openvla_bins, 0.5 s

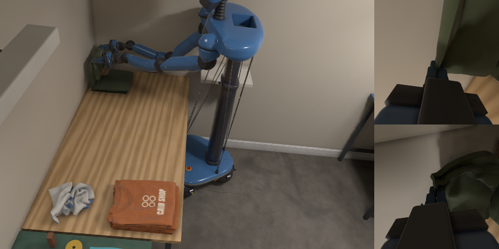R -650 -587 2424, -99 6 10, 11 74 66, 7. L -656 -459 2279, -99 7 10, 11 75 66, 8. Base. Camera 1479, 10 -74 -66

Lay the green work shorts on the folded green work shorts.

146 153 149 127 139 117 12 147 153 149 128 139 117 12 128 128 128
